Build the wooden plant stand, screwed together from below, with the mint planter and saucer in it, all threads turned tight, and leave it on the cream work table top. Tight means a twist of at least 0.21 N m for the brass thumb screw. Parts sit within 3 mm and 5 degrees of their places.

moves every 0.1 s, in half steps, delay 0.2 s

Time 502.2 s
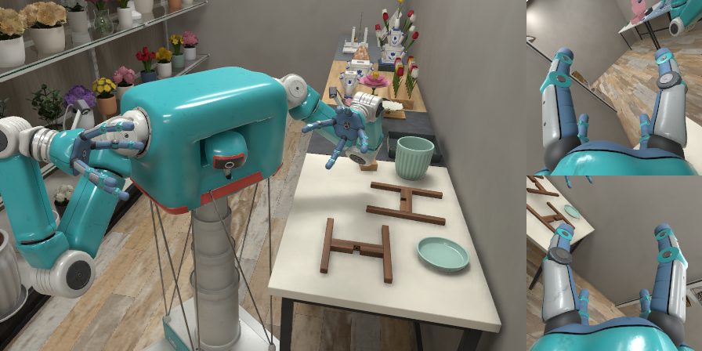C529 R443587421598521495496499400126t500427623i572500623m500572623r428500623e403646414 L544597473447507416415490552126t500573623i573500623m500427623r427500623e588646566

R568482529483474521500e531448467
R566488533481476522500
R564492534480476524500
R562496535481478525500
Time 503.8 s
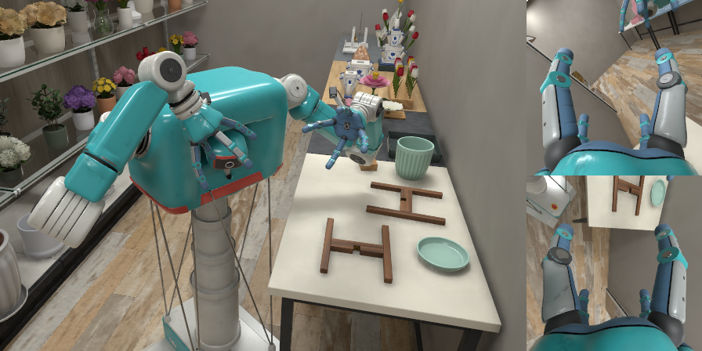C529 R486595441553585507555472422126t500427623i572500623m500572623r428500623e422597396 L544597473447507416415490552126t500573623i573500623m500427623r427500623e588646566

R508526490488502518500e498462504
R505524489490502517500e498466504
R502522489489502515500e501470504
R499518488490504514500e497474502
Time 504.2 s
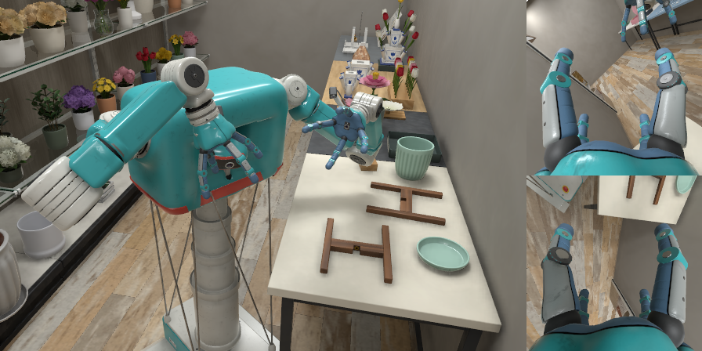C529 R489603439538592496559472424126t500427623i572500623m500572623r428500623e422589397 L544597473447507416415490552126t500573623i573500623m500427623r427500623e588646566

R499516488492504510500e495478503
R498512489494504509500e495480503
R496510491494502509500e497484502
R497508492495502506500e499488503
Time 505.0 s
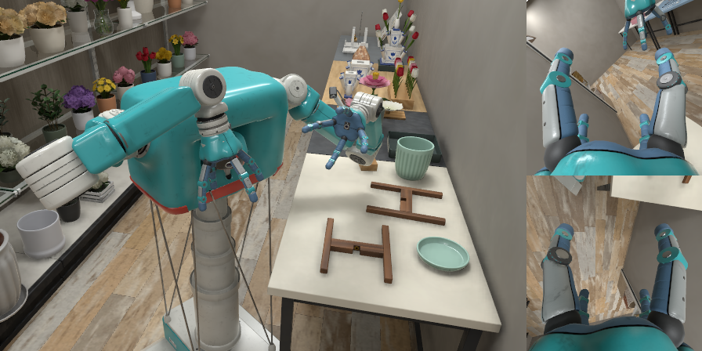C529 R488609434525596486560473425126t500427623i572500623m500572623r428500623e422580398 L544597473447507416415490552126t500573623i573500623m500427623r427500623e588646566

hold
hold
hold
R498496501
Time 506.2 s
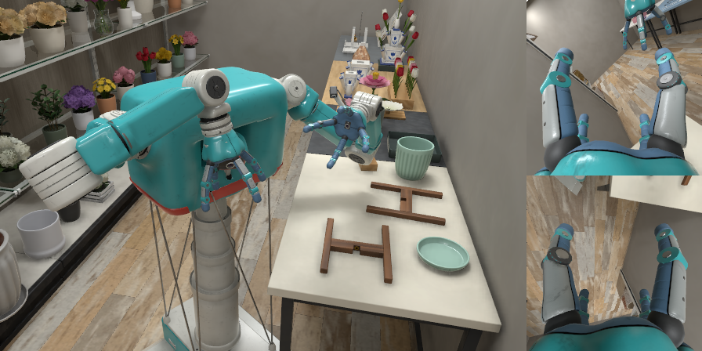C529 R491609434525596486562474426126t500427623i572500623m500572623r428500623e423580397 L546597475449507414414490550126t500573623i573500623m500427623r427500623e587646567

L503498501 B500503565
B500505570
R501498502 L499498503 B500507569
B500510563
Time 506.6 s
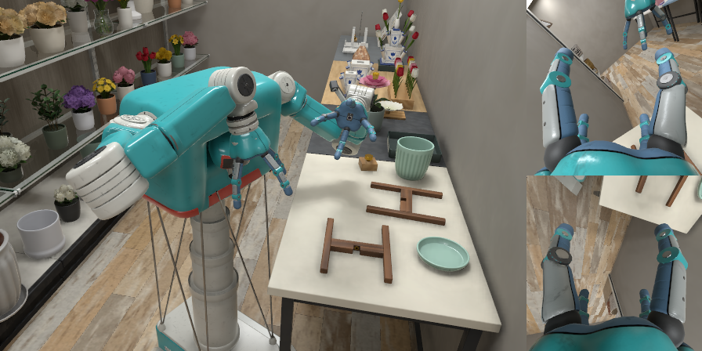C529 R505609439527596491574474438126t500427623i572500623m500572623r428500623e443580391 L553597488465507407407490535126t500573623i573500623m500427623r427500623e579646585

B499512554
R499498498 B498513540
B497515526
R497498499 L499498498 B497517513
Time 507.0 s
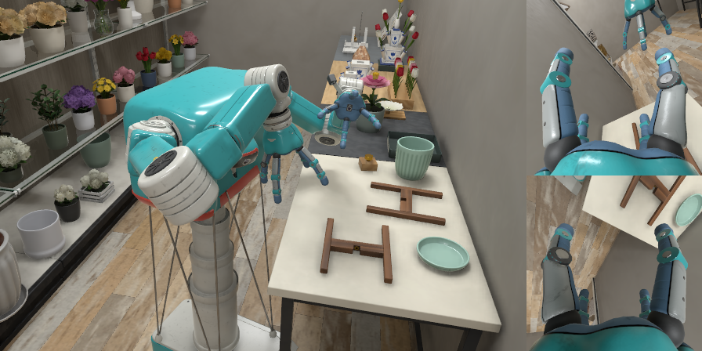C529 R521609446528596496584474453126t500427623i572500623m500572623r428500623e471580388 L559597503482507402402490517126t500573623i573500623m500427623r427500623e565646604

R496498501 L496498498
L496496501
hold
hold
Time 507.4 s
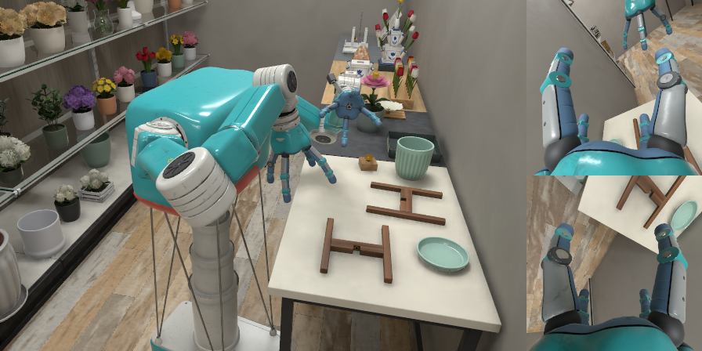C529 R524609447528596497586474456126t500427623i572500623m500572623r428500623e478580387 L559597505486507401401490514126t500573623i573500623m500427623r427500623e562646608

L500498500
hold
hold
hold
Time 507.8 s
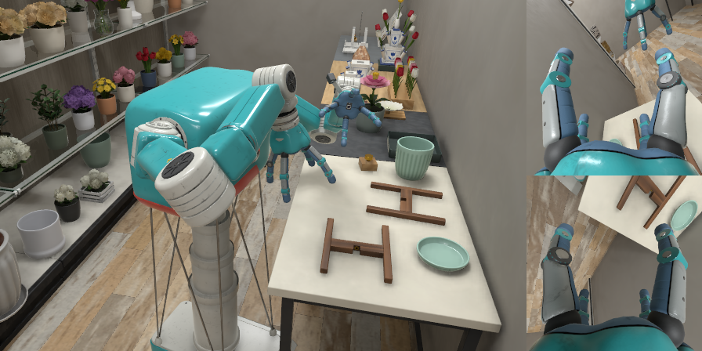C529 R524609447528596497586474456126t500427623i572500623m500572623r428500623e477580387 L559597506486507401401490514126t500573623i573500623m500427623r427500623e562646608

R502500503500498500500t500502500i498500500m500498500r502500500 L501500502503500501500t500497500i497500500m500503500r503500500 B500500500
R508502512497496499500t500511500i489500500m500489500r511500500 L505506504507498503500t500489500i489500500m500511500r511500500
R526512528496486501500t500512500i488500500m500488500r512500500 L521524510518492509500t500488500i488500500m500512500r512500500
R535518551493478500500t500510499i490500499m500490499r510500499 L525542522531486513500t500490500i489500500m500511500r511500500
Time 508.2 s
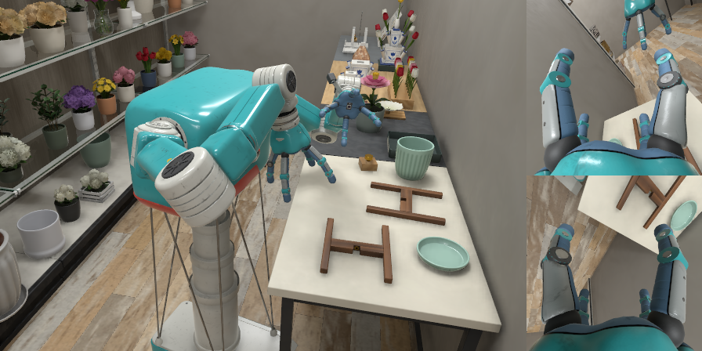C529 R524609447528596497586473456126t500429623i571500624m500571624r429500623e478580387 L560597505485508401402489514126t500571623i570500623m500430623r430500623e563646608

R542528573492470496500t500507499i490500499m500490499r510500499 L536556531540480516500t500493500i489500500m500511500r511500500
R546540582493466493500t500506500i489500500m500489500r511500500 L547568531547474519500t500495500i489500500m500511500r511500500
R540550587495464493500t500505500i488500500m500488500r512500500 L551572533550470519500t500495500i489500500m500511500r511500500
R528556587497462492500t500506500i488500500m500488500r512500500 L549570537548468521500t500494500i489500500m500511500r511500500
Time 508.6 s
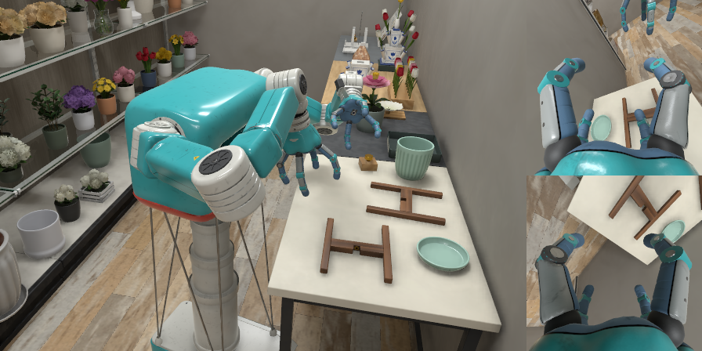C529 R531614457529596496591471470102t500442623i557500623m500558623r442500623e490582394 L566606509493526404402479501102t500558624i557500624m500443624r443500624e563640614

R520566583497462495500t500507500i495500500m500495500r505500500 L550570538545466520500t500493500i496500500m500504500r504500500
R518574572496464498500t500508500i495500500m500495500r505500500 L554572536544462518500t500492500i495500500m500505500r505500500
R519584560495464503500t500508500 L556572539543460517500t500491500i496500500m500504500r504500500
R518592548494464509500t500500501i493500499m500493499r507500499 L556572544540458516500t500500499i493500499m500506499r506500499
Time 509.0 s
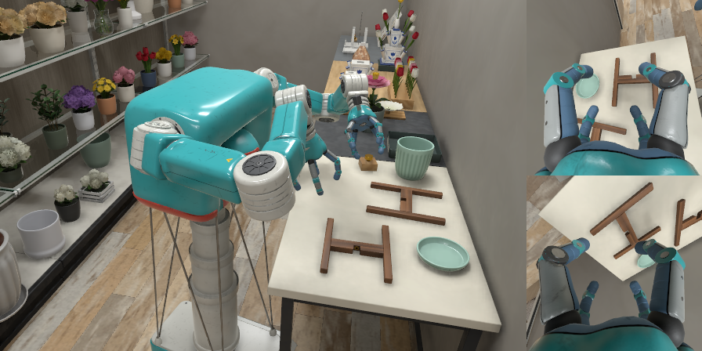C529 R539629478533594503594467501081t500450623i545500623m500545623r455500623e504589405 L579625518510562422412469465082t500550624i545500624m500455624r455500624e565631621

R520598537491466516500t500511499i478500496m500478496r522500496 L560572549536456517500t500488498i477500495m500523495r523500495
R521600527491466518500t500503500i496500500m500496500r504500500 L561568550531454517500t500496499i495500499m500505499r505500499
R521602517491466523500i506500501m500506501r494500501 L562566555528452517500t500498500i506500501m500495501r495500501
R523602509491468526500t500498500 L563564557526450516500
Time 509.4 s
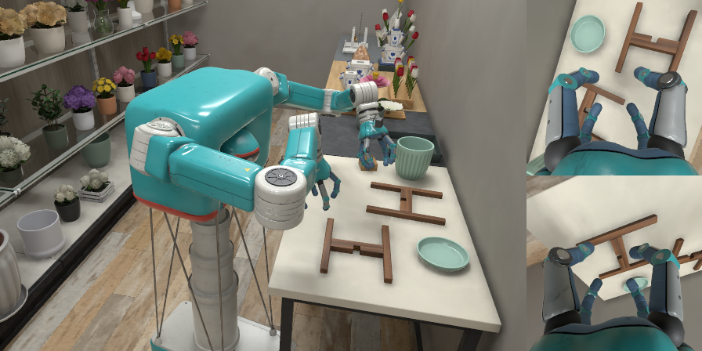C529 R543650488524597505593476528059t500459623i532500622m500532622r468500622e511601414 L592642528521583448433474431059t500540623i531500621m500468621r468500621e566627621

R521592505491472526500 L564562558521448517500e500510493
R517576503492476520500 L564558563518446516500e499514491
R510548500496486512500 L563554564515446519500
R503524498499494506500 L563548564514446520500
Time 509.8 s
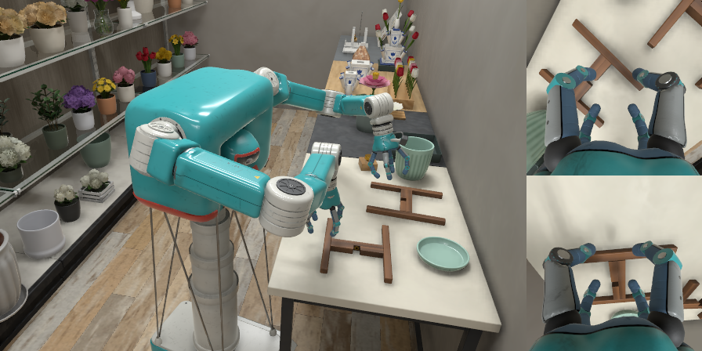C529 R547669490506600502588494547069t500458623i541500623m500541623r459500623e515611422 L605655539524592470462480409068t500541623i541500623m500460623r460500623e567627620

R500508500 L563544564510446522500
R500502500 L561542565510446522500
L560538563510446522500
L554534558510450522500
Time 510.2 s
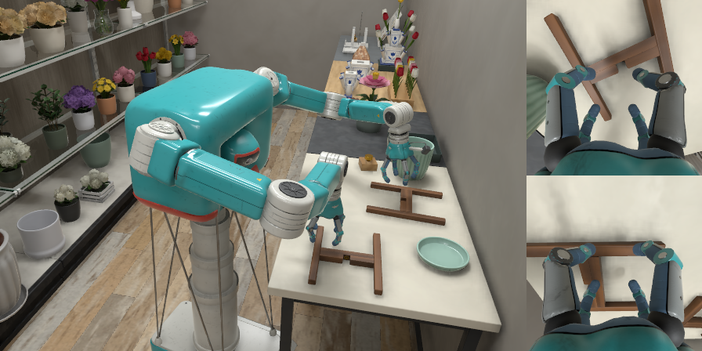C529 R549677490500600500585500553070t500458623i542500623m500542623r458500623e515614425 L620668555515598490510489401069t500541623i542500623m500459623r459500623e567628618

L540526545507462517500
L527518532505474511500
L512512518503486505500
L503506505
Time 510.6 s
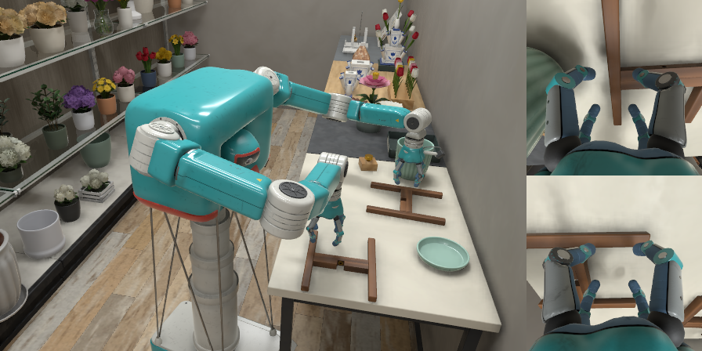C529 R549677490500600500585500553070t500458623i542500623m500542623r458500623e515614425 L630675566501600499542499409069t500541623i542500623m500459623r459500623e571627611

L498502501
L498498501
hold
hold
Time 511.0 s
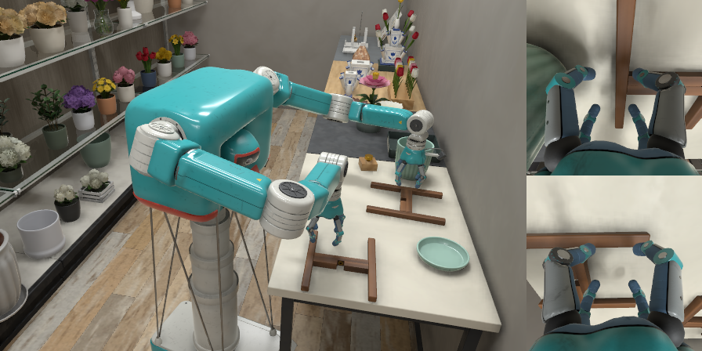C529 R549677490500600500585500553070t500458623i542500623m500542623r458500623e515614425 L631677567500600500545500411069t500541623i542500623m500459623r459500623e572627609

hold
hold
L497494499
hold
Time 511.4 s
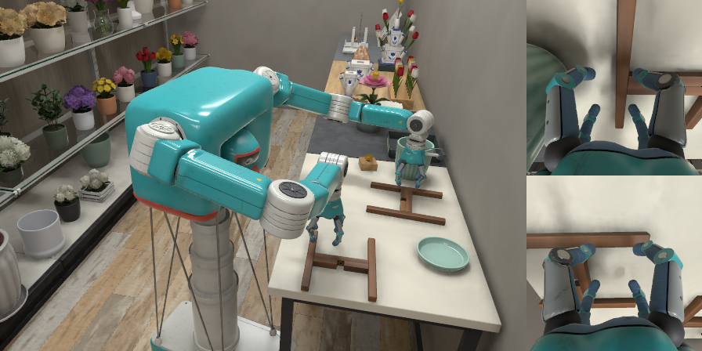C529 R549677490500600500585500553070t500458623i542500623m500542623r458500623e515614425 L632677567500600500545500411069t500541623i542500623m500459623r459500623e572627609

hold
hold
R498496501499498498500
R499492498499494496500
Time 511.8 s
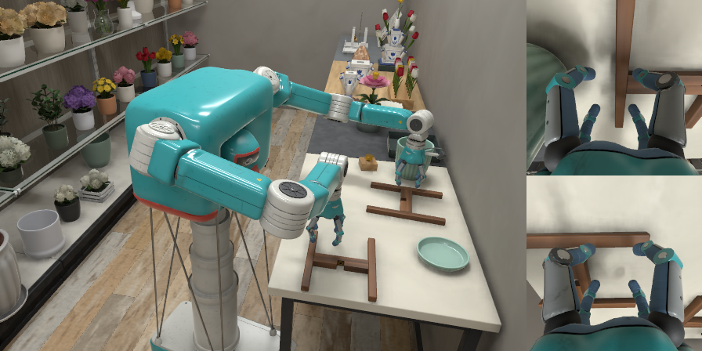C529 R549677490500600500585500553070t500458623i542500623m500542623r458500623e515614425 L631677567500600500545500411069t500541623i542500623m500459623r459500623e572627610

R503480493497482488500
R507468488494472480500
R509458484492462474500
R509452482492456471500
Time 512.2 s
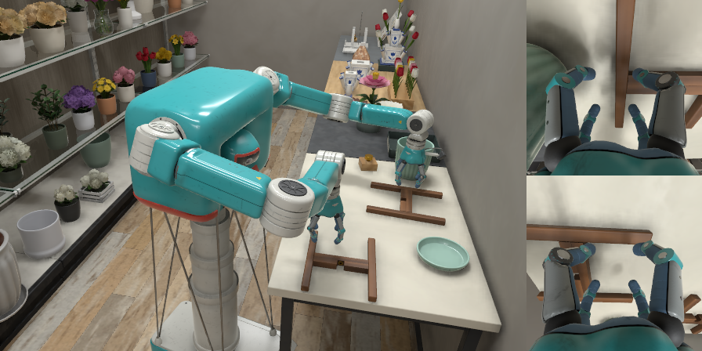C529 R550674489506600499579496561070t500458623i542500623m500542623r458500623e515612424 L631677567500600500545500411069t500541623i542500623m500459623r459500623e572627610

R512448482493452468500
R511448485490452468500
R509446489489454466500
R507442493489454466500
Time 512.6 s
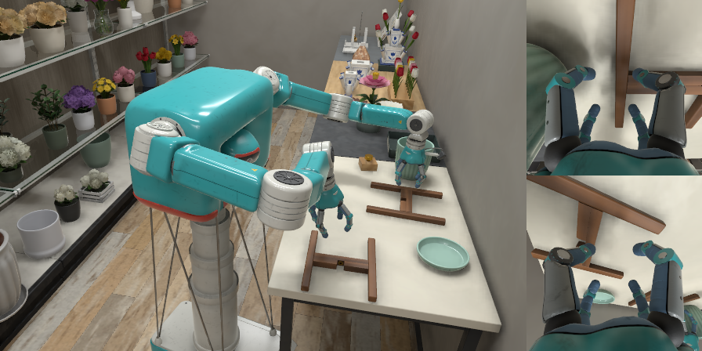C529 R553664485529596499553485584070t500458623i542500623m500542623r458500623e513604418 L631677567500600500545500411069t500541623i542500623m500459623r459500623e572627610

R504436502489458469500
R498434516489468473500e498434501 L498496501
R484448530491488487500e512438528
R472468536494510502500
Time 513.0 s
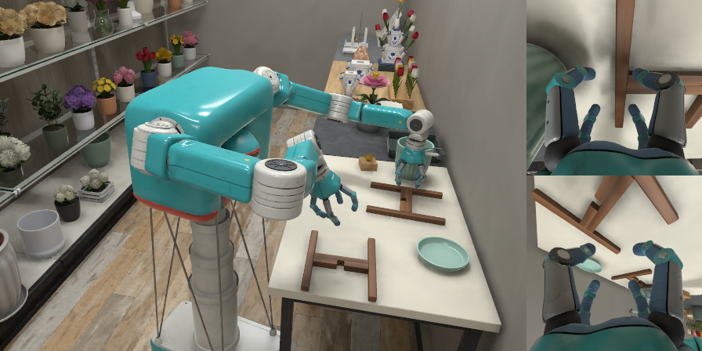C529 R555652484550586504519484597070t500458623i542500623m500542623r458500623e510595413 L631677567500600500545500411069t500541623i542500623m500459623r459500623e572627610

R465498526501530516500
R466522511507542524500
R466544492510546532500
R467554479513546533500 L498498501
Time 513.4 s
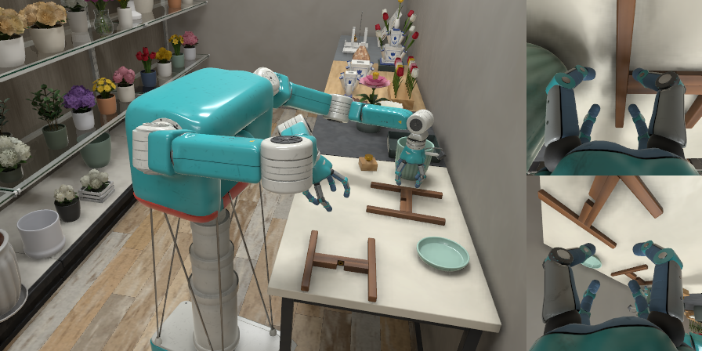C529 R550647490549587498526487596070t500458623i542500623m500542623r458500623e514586420 L631677568500600500545500411069t500541623i542500623m500459623r459500623e572628610

R466562468513546533500
R467566459513546533500
R468568454514544531500
R472566451515542529500
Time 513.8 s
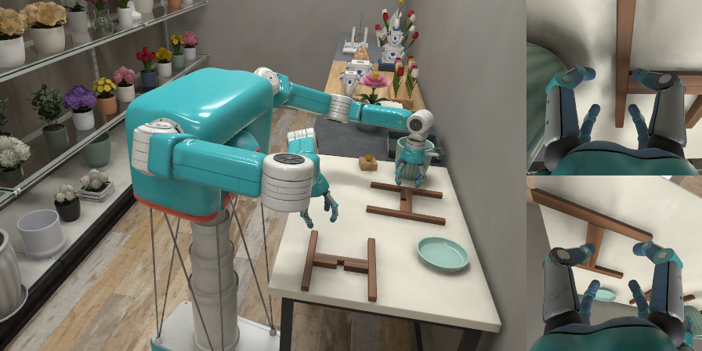C529 R542659486526596493560490580070t500458623i542500623m500542623r458500623e514595419 L631677568500600500545500411069t500541623i542500623m500459623r459500623e572628610

R479554461510532522500
R484536477507520514500
R492520488503508508500
R498508497501502502500
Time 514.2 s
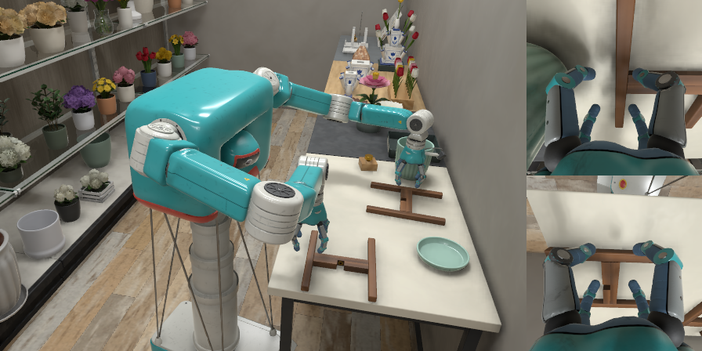C529 R536674476502600499583499556070t500458623i542500623m500542623r458500623e508606411 L631677567500600500545500411069t500541623i542500623m500459623r459500623e572628610

R498502501500500500500
hold
hold
hold
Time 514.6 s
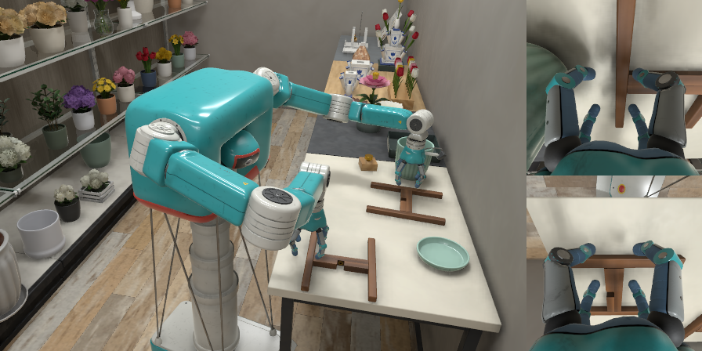C529 R535676475500600500584500554070t500458623i542500623m500542623r458500623e507608409 L631677568500600500545500411069t500541623i542500623m500459623r459500623e572628610

R500498500t500503500i496500500m500496500r504500500 L497498499t500498500i496500499m500504499r504500499
R500500500t500513497i482500496m500482496r518500496 L499500498t500489499i484500497m500516497r516500497
R498504501t500503499i495500499m500495499r505500499 L498502497t500497500i495500500m500505500r505500500
R498508501t500513497i482500495m500482495r518500495 L497504495t500488497i484500496m500516496r516500496
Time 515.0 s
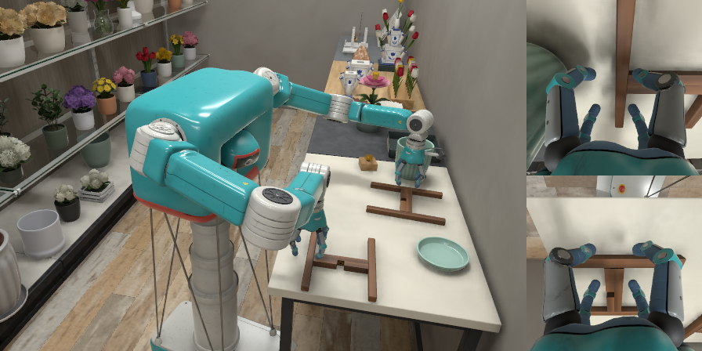C529 R535677475500600500584500554066t500460623i540500623m500540623r460500623e507608409 L631677567500600500545500411066t500540623i540500623m500461623r461500623e572628610

R500508500t500496502i506500502m500506502r494500502 L495506496t500503500i505500501m500494501r494500501
R499508498 L496508498t500504501
R499510498 L497510499
R498510501 L498510501
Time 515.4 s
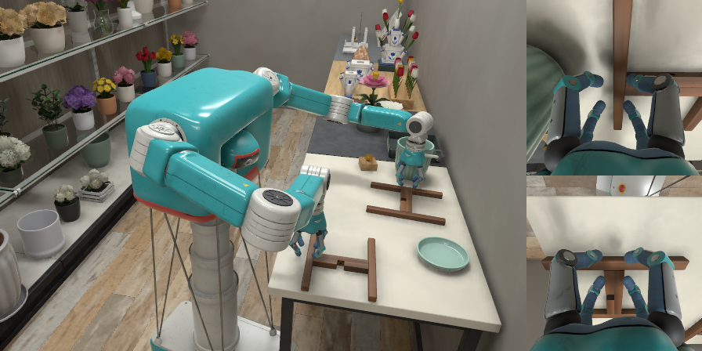C529 R536678475500600500584500554050t500467622i530500622m500530622r470500622e507609410 L631678567500600500545500411051t500533622i531500622m500469622r469500622e572628609

R498510501t500499500 L498510501
R498508501 L498508501
R498508501i501500500m500501500r499500500 L498508501
R498508501 L498508501
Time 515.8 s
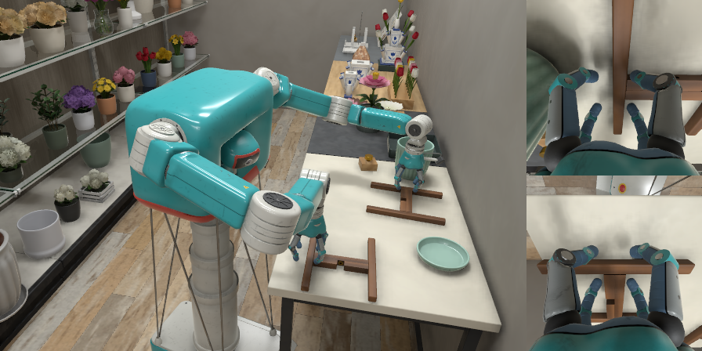C529 R536681475500600500584500554061t500462623i537500623m500537623r463500623e507611410 L631681566500600500545500411061t500537623i537500623m500463623r463500623e571629609

R500510500 L498508501
R500510500 L500506500
R498508501 L500504500
R497506499
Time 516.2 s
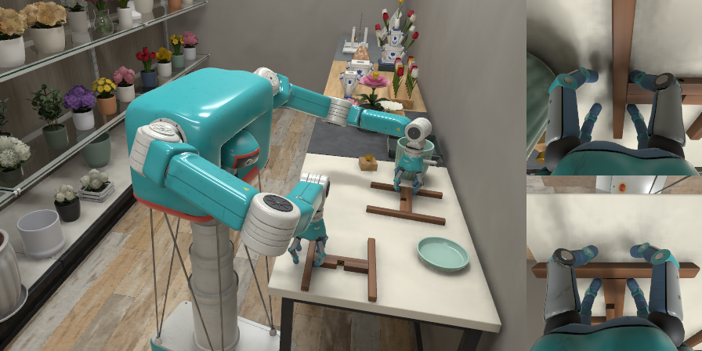C529 R536684475500600500584500554062t500462623i537500623m500537623r463500623e507612410 L631684567500600500545500411062t500537623i537500623m500462623r462500623e571630609

L498498501
L498498501
hold
hold
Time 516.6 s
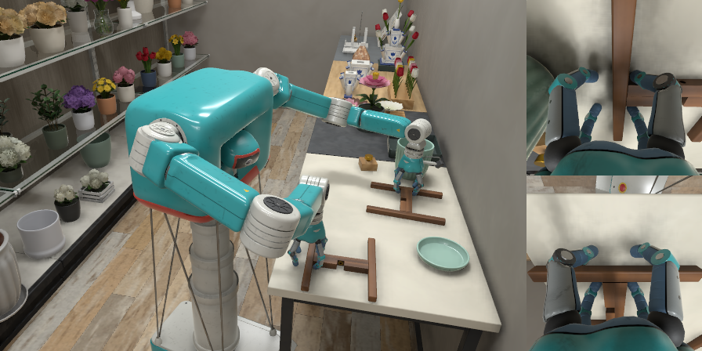C529 R535685475500600500584500554062t500462623i538500623m500538623r462500623e507614410 L631684566500600500545500411062t500537623i537500623m500462623r462500623e571631608

R498498501t500505500i495500500m500495500r505500500 Lt500495500i495500500m500505500r505500500
hold
Rt500505500i495500500m500495500r505500500 Lt500495500
Rt500506500i495500500m500499500r505500500 Lt500501500i496500500m500505500r505500500
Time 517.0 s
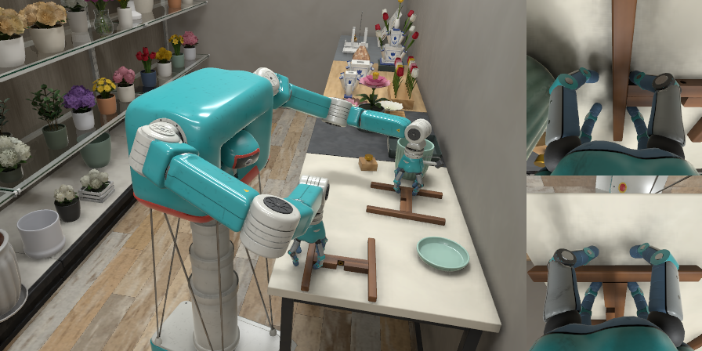C529 R536685475500600500584500554058t500465623i536500623m500536623r464500623e507614410 L631684566500600500545500411057t500535623i535500623m500464623r464500623e571631608

Rt500506500i495500500m500501500r501500500 Lt500501500i496500500r499500500
Rt500506500i495500500 Li496500500m500504500r499500500
Rt500506500i495500500 Li496500500m500504500
Rt500506500i495500500 Li496500500m500504500
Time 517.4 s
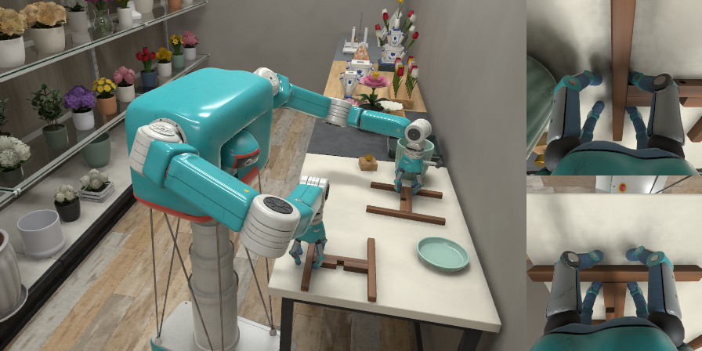C529 R536685475500600500584500554050t500471623i530500623m500534623r467500624e507614410 L631684566500600500545500411052t500535623i531500623m500469623r467500623e571631608

Rt500506500i495500500 Li496500500m500504500
Rt500506500i495500500 Li496500500m500504500
Rt500505500i495500500 Li496500500m500504500
Rt500505500i495500500 Li496500500m500504500
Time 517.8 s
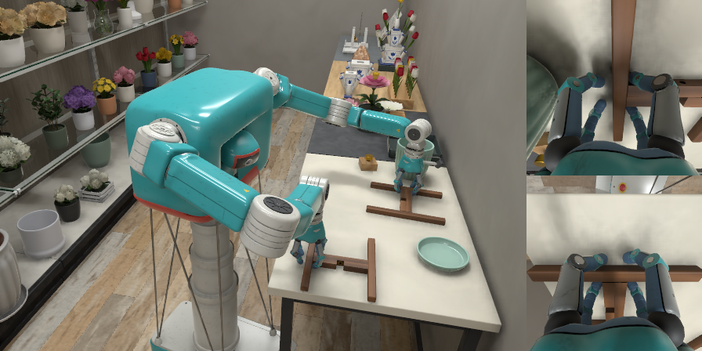C529 R535685475500600500584500554043t500479623i524500623m500535623r467500623e507614410 L631684566500600500545500411047t500535623i526500623m500474623r465500623e571631608

Rt500505500i494500500 Li496500500m500504500
Rt500506500i494500500 Li496500500m500504500
Rt500506500i494500500 Li496500500m500504500
Rt500506500i494500500 Li496500500m500504500
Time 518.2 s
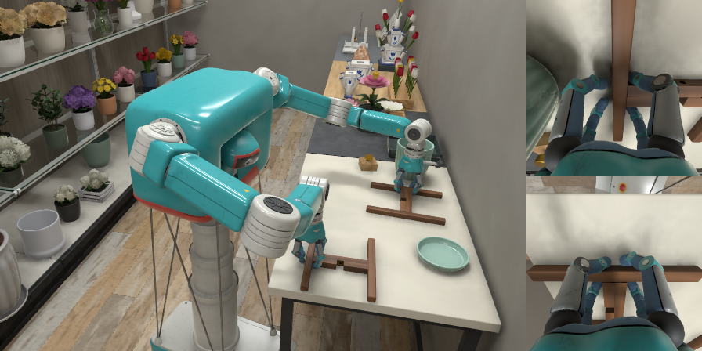C529 R535685475500600500584500554036t500486623i518500624m500535623r467500623e507614410 L631684566500600500545500411043t500535623i521500623m500478623r465500623e571631608

Rt500501500i494500500 Li496500500m500505500
Rt500499499i494500500 Li495500500m500505500
Ri494500500 Li495500500m500505500
Ri495500499 Li495500500m500505500
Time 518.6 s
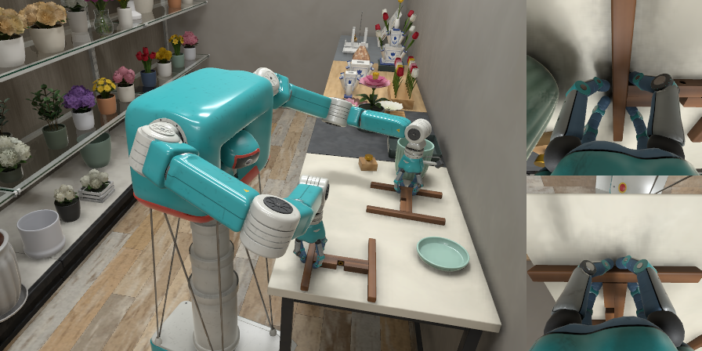C529 R535685475500600500584500554033t500489624i512500624m500536623r467500623e507614410 L631684566500600500545500411038t500535623i517500623m500483623r465500623e571631608

Rt500512494i484500490m500483495r518500495 Li495500500m500505500
Rt500522486i471500476m500467486r533500485 Li495500500m500505500
Rt500527479i464500463m500458476r543500474 Li495500500m500505500
Rt500525481i465500465 Lt500499500i498500499m500502499r501500500
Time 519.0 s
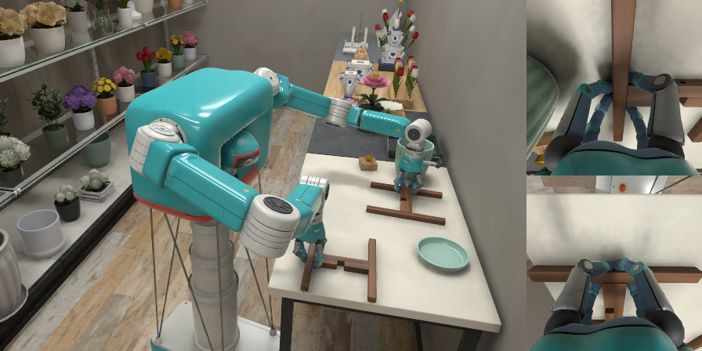C529 R535685475500600500584500554028t500492622i508500623m500533623r468500623e507614410 L631684566500600500545500411033t500535623i512500623m500488623r465500623e571631608

Rm500460477r541500475 Lt500487496i484500490m500516490r518500495
Rt500523482i466500466 Lt500476490i472500477m500529477r533500485
Lt500469485i465500467m500535467r542500476
Li467500469r540500477
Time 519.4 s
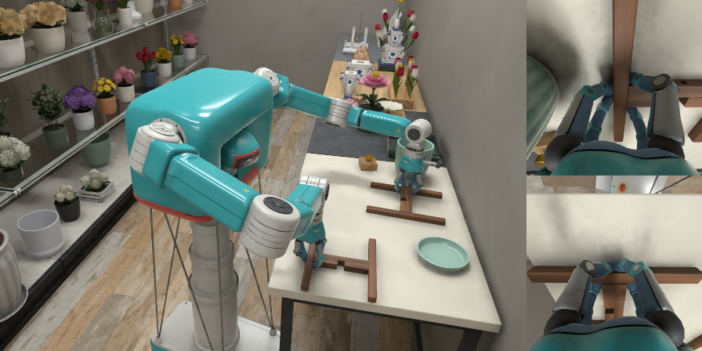C529 R535685475500600500584500554025t500493621i507500622m500532622r469500623e507614410 L631684566500600500545500411027t500533623i508500622m500492622r467500623e571631608

Lt500471486
hold
hold
R500494500 L498492501
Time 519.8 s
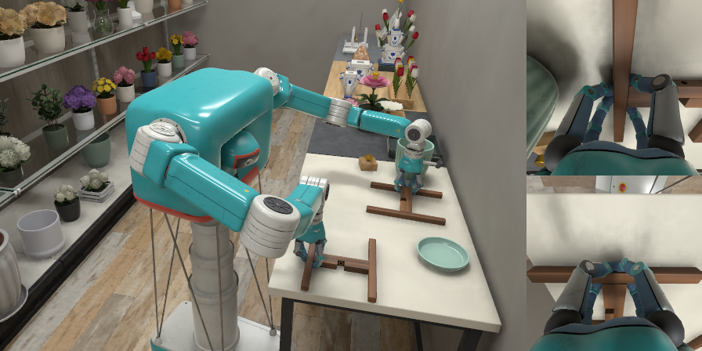C529 R535685475500600500584500554025t500493621i507500622m500532622r469500623e507614410 L631685567500600500545500411025t500531622i507500622m500493622r468500622e571631608

R498488501 L498488501
R499472503 L498472501497500499500
R500458510501502502500i466501467r541501475 L499456498
R502444528504506509500 L496438498493504500500
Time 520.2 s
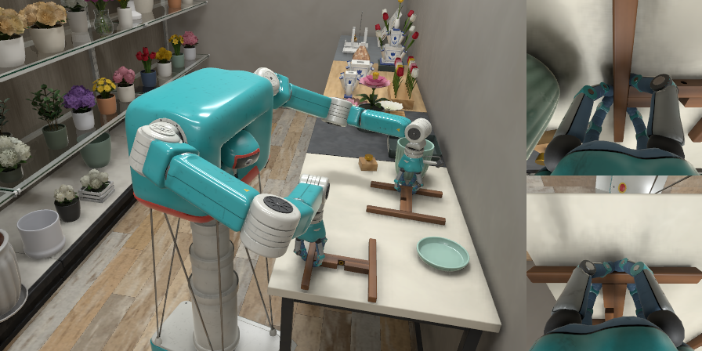C529 R535684475500600500584500554025t500494621i507500622m500532622r469500623e507613410 L631683567500600500545500411025t500531622i507500622m500493622r468500622e571631609

R503436547510512518500 L495430496487510499500
R505434564511516524500 L495428496482512498500e496484519
R507434575512520528500 L494428495480514499500
R510432578513524530500 L492428496479514497500i467500470m500533469
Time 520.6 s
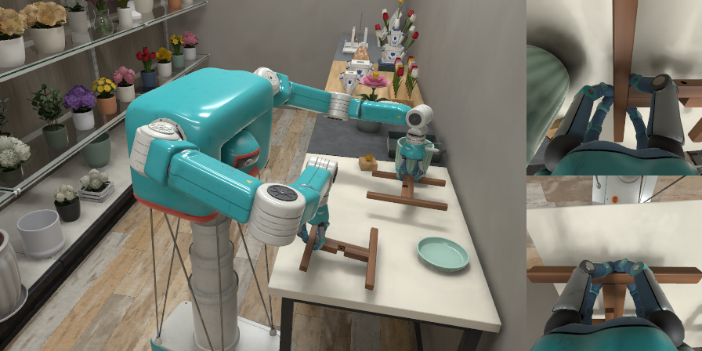C529 R536674480492600504586505550025t500493621i507500622m500532622r469500623e510609413 L631673566501600496542496409025t500531622i507500622m500493622r468500622e572626612

R510432575513528530500 L494426495479514497500
R512430574513530530500i466501468r541501475 L493426493479516497500
R515430575515532529500 L493426493479516497500
R518430572515534529500 L492426496480514499500
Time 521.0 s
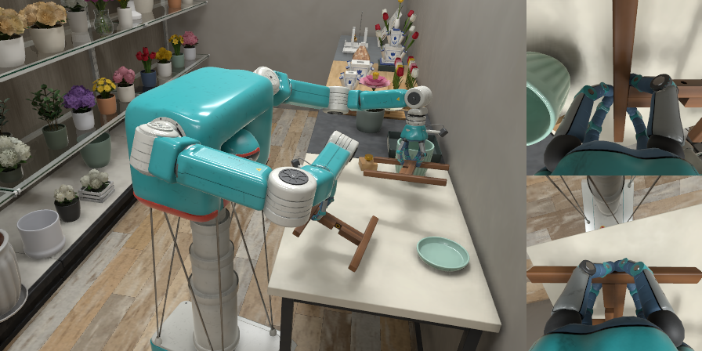C529 R538658499470594518591523534025t500494621i507500622m500532622r469500623e516606424 L630656564501598479531480407025t500531622i507500622m500493622r468500622e571622616

R520430569516536528500i466501468r541501475 L493426493478514500500
R523430566518538526500i466501468r541501475 L493428493478514500500
R526432562519542528500i467501469r541501475 L491428494480514499500e503472508
R529436557521542527500t500523483i466501468r541501475 L491428494480512499500e503470508
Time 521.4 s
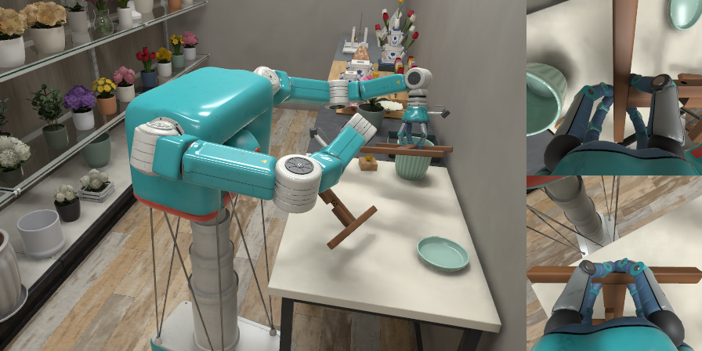C529 R541645513458584535591539516025t500494621i507500622m500532622r469500623e520605435 L628642563500594466521467408025t500531622i507500622m500493622r468500622e571618618

R530440552524542527500i466501468r541502475 L490426492480512499500e505466507
R532444546524542527500i466501468r541502475 L489428491481512501500e505464504
R534450540525542526500i466501468r541502475 L489428491481512501500e504470499
R535454534527542525500i466501468r541502475 L487428492479512502500e505474497
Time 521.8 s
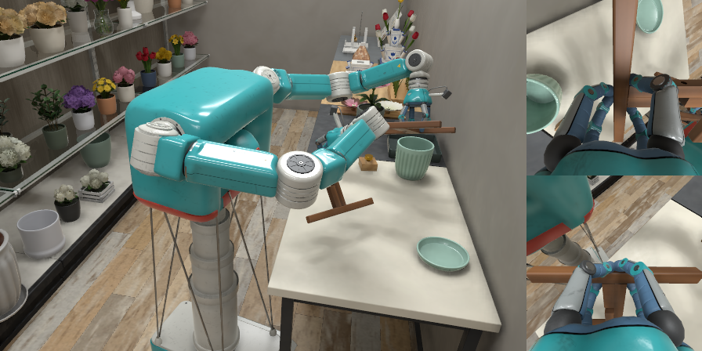C529 R547632526457567561582557497025t500494621i507500622m500532622r469500623e522606440 L627627561496588453512454412025t500531622i507500622m500493622r468500622e572611620

R535462527528540527500i466502468r541502475 L487428492479512502500e506466498
R535468522528540527500i466502468r541502475 L486428490482512502500e505464497
R536472517528540527500i466502468r541502475 L485430489482510502500i468501471m499533470r540501477
R537478511529538529500i466502468m500460476r541502475 L482430488482510502500e504470495
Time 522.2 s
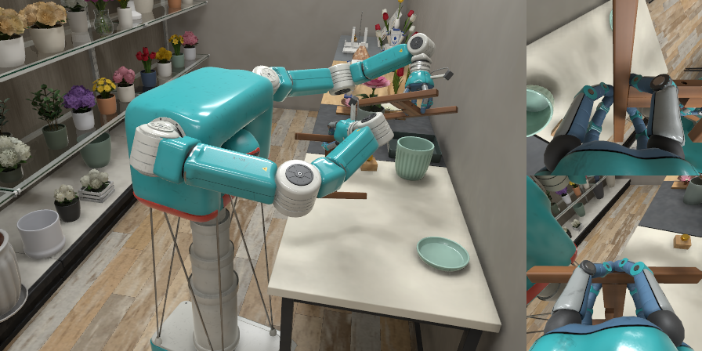C529 R556621535469541586563576486025t500494621i507500622m500532622r469500623e521611440 L624610558490580441504441420025t500531622i507500622m500493622r468500622e573604620

R536484507529538529500i466502468r541502475 L481432486482510505500e502468496
R534490504529536529500i466502468r541502475 L479432487482508505500e504476492
R534496496529536531500i466502468r541502475 L477434484483506504500
R535500491529536531500i466502469r541502475 L474434479483506504500
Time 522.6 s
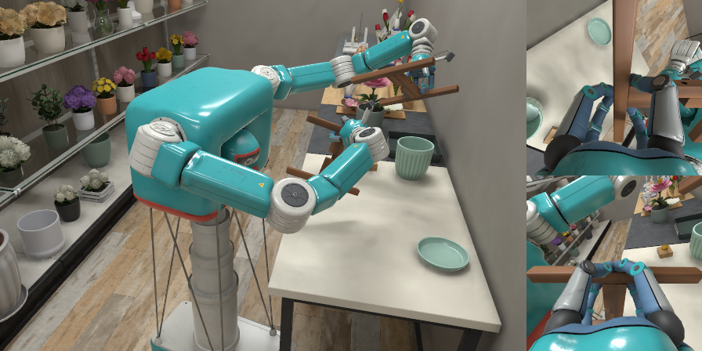C529 R564617537487519597544589488025t500494621i507500622m500532622r469500623e518620437 L621598556484572433500432427025t500531622i507500622m500493622r468500622e574597618

R533506487529536531500i467502469r541502475 L468438478483504504500
R531514481529536531500i467502469r541502475 L463446474482502502500
R529520478527536532500i467502469r541502475 L459456472480498499500
R526524475526536535500i467502469r541502475 L457478469480494492500
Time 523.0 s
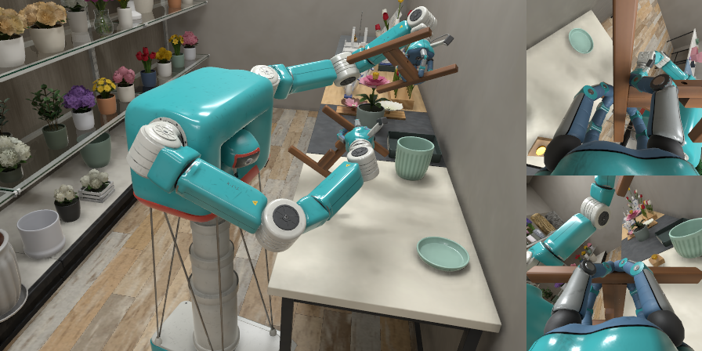C529 R574617535516496599517598502025t500493621i507500622m500532622r469500623e513631435 L614583551479562425499423437025t500531622i507500622m500493622r468500622e574595616

R524530471526534535500i467502469r541503475 L457500466479490483500
R522538465525536534500i467502469r541503475 L463520470478488479500
R520542462524538535500i467502469r541503475 L470532477479486473500
R518548459524538535500i467502469r541503475 L478540481481488469500
